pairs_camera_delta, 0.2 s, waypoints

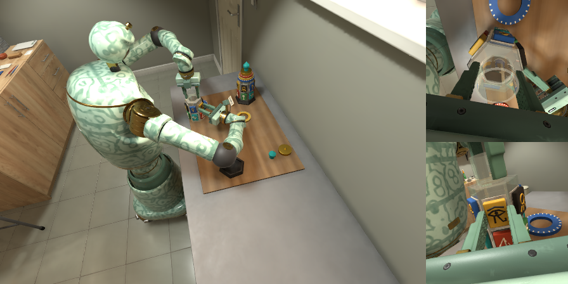R -52 -179 1019, -83 -42 38, 56 -68 47, 31. L -107 -238 997, 10 61 78, 99 1 -14, 52. Base. Camera 787, -11 -62 -78

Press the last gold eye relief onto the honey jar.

R: position x=-7 y=-3 z=+4 rotation rx=-0.1 ry=+0.0 rz=+0.1 grip=-10 | L: position x=+1 y=+4 z=+4 rotation rx=+0.2 ry=-0.1 rz=+0.3 grip=-10 | base forward=+0 left=+0 turn_left=+0.0
